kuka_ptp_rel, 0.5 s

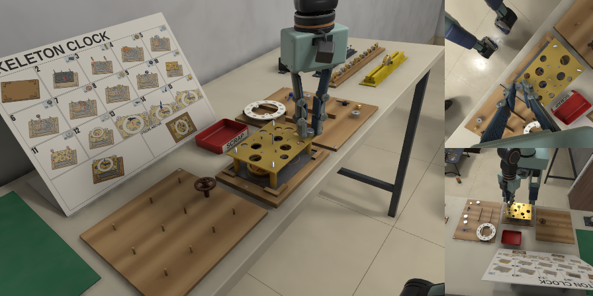R joints -36 32 -53 127 42 40 168, 400 -64 73, 1 0 -100, 57 82 0, 18. Torso joints 343. Base. Camera 130 451 396, 60 -60 -53, -75 -65 -11

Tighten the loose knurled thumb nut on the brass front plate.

PTP_REL {A1 -0.91, A2 0.86, A3 -1.26, A4 0.01, A5 1.55, A6 0.58, A7 -2.43}
GRIP(32.8)
SET_torso({t1 0.8})
